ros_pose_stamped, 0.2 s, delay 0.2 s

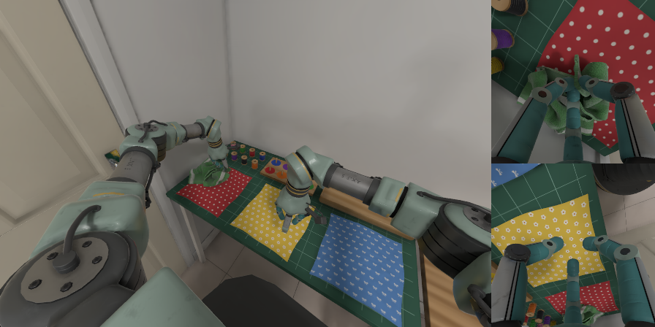R 447 154 919, -2 1 -100, -68 73 2, 30, tips 0 -23 147, 20 12 147, -20 11 147. L 576 562 860, 21 2 -98, -31 -95 -9, 2, tips 0 17 147, 6 -1 149, -4 -2 149. Base. Head 37 39. Camera 95 56 1440, 61 47 -63, 61 -80 0
right_pose: {position: {x: 0.4468, y: 0.1538, z: 0.9189}, orientation: {x: 0.368, y: -0.930, z: -0.008, w: 0.007}}
right_gripper: {position: 0.0298}
right_thumb: {thumb_x: 0.0000, thumb_y: -0.0229, thumb_z: 0.1468}
right_index: {index_x: 0.0198, index_y: 0.0116, index_z: 0.1467}
right_middle: {middle_x: -0.0198, middle_y: 0.0113, middle_z: 0.1467}
left_pose: {position: {x: 0.5759, y: 0.5622, z: 0.8597}, orientation: {x: -0.981, y: 0.161, z: -0.102, w: 0.029}}
left_gripper: {position: 0.0024}
left_thumb: {thumb_x: 0.0000, thumb_y: 0.0168, thumb_z: 0.1467}
left_index: {index_x: 0.0056, index_y: -0.0014, index_z: 0.1488}
left_middle: {middle_x: -0.0045, middle_y: -0.0023, middle_z: 0.1490}
base: {forward: 0.0000, left: 0.0000, turn_left: 0.000}
head: {pan: 0.650, tilt: 0.682}

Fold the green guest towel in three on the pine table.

right_gripper: {position: 0.0296}
right_index: {index_x: 0.0197, index_y: 0.0117, index_z: 0.1472}
right_middle: {middle_x: -0.0196, middle_y: 0.0116, middle_z: 0.1469}
left_pose: {position: {x: 0.5726, y: 0.5671, z: 0.8852}, orientation: {x: -0.983, y: 0.146, z: -0.101, w: 0.037}}
left_gripper: {position: 0.0189}
left_thumb: {thumb_x: 0.0000, thumb_y: -0.0011, thumb_z: 0.1376}
left_index: {index_x: -0.0219, index_y: 0.0128, index_z: 0.1276}
left_middle: {middle_x: 0.0224, middle_y: 0.0128, middle_z: 0.1277}
base: {forward: 0.0000, left: 0.0001, turn_left: 0.000}
head: {pan: 0.649, tilt: 0.682}
